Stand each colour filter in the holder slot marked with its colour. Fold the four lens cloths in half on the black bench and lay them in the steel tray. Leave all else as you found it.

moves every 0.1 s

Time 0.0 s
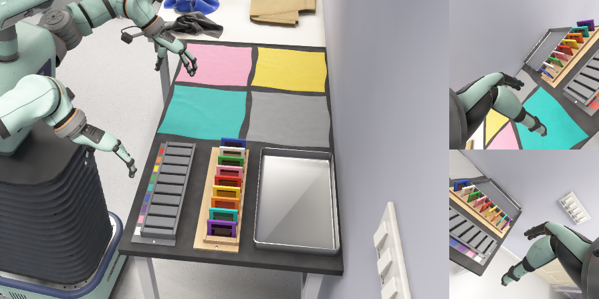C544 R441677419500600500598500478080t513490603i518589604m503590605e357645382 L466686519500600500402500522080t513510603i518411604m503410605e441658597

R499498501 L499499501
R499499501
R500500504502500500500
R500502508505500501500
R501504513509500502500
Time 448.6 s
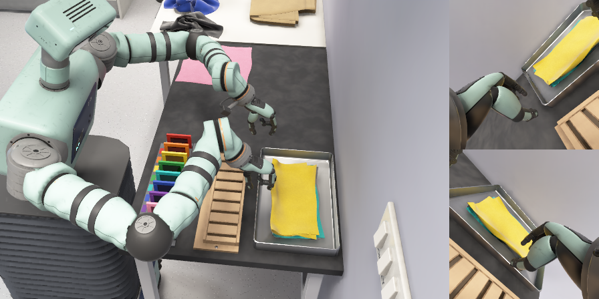C544 R522722447502600500600498492020t512516605i513562606m505536563e463684380 L526722497503600500400503508021t512484605i512438606m505463562e477694566

R488497537500500501500 L488498541
R488497537 L488497541
R487497538500500501500 L488497541501500502500
R487497536 L489497540
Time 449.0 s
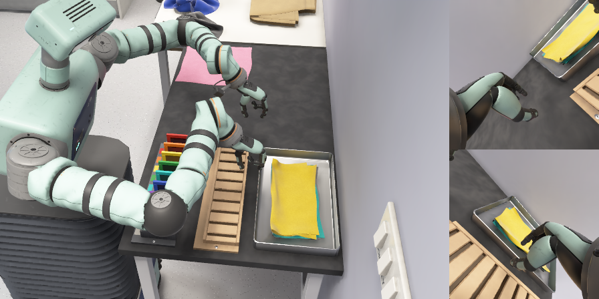C544 R517721464501600500600499492020t512516605i513562606m505536563e470682392 L521721516501600500400501508021t512484605i512438606m505463562e467692583

R489497530501500501500 L490498533
R491498523 L492498525
R494499515 L495498517500501501500
R496498509 L497498510
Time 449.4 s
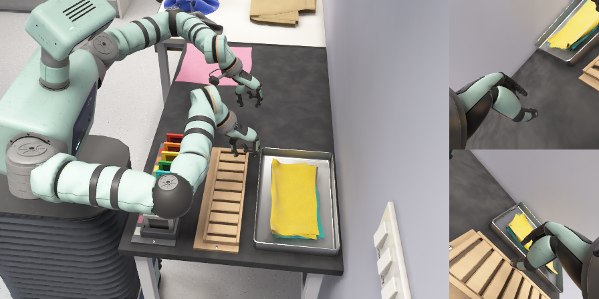C544 R514721473500600500600500491020t512516605i513562606m505536563e472680401 L518721526501600500400501509021t512484605i512438606m505463562e458689592

hold
hold
L499498499
hold
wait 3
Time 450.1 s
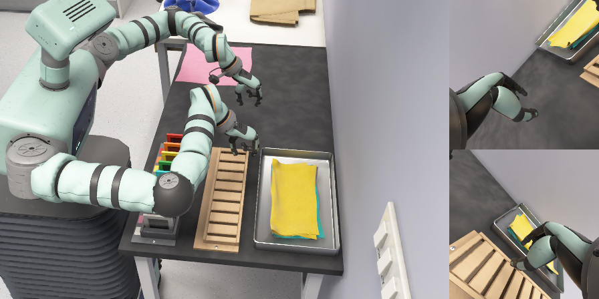C544 R513721474500600500600500492020t512516605i513562606m505536563e473680402 L518721527500600500400500509021t512484605i512438606m505463562e457689593

R499498498 L499498498
hold
hold
hold
B500502500
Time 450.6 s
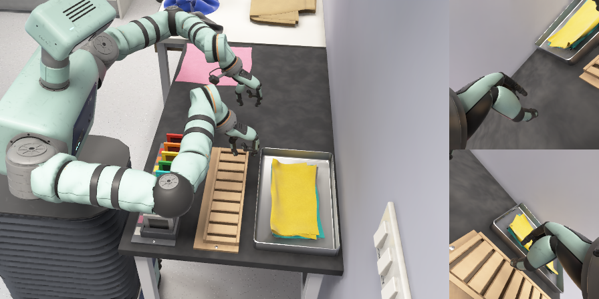C544 R513721473500600500600500492020t512516605i513562606m505536563e472680402 L518721526500600500400500509021t512484605i512438606m505463562e458689593

B499508500
B498517500
B498527500
B497535500
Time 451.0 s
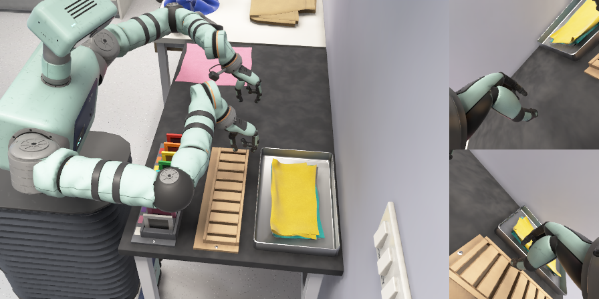C544 R513721480500600501600500492020t512516605i513562606m505536563e472680409 L518721533500600501400500509021t512484605i512438606m505463562e458689600

B496542500
B496550500
B495556500
B494560500
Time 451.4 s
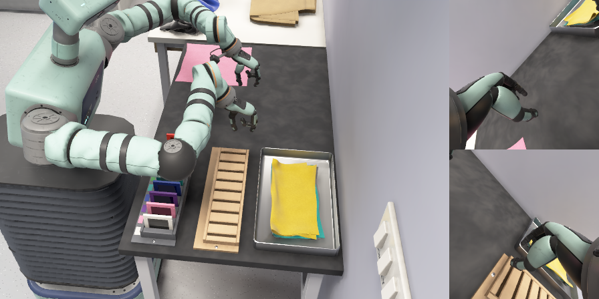C544 R513721502500600501600500492020t512516605i513562606m505536563e472680431 L518721555500600500400500509021t512484605i512438606m505463562e458689622

B494564501
B494567501
B494568500
B494567500
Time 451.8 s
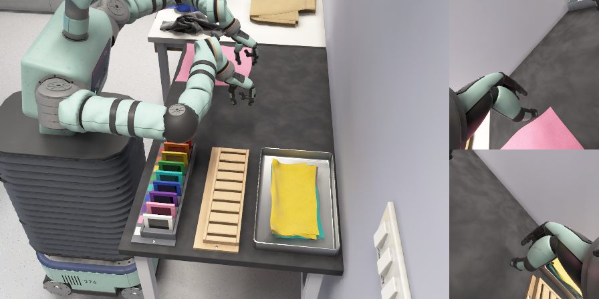C544 R513721532500600500600500492020t512516605i513562606m505536563e472680460 L518721585500600500400500509021t512484605i512438606m505463562e457689651

B494566500
B495564500
B495560500
B495555500
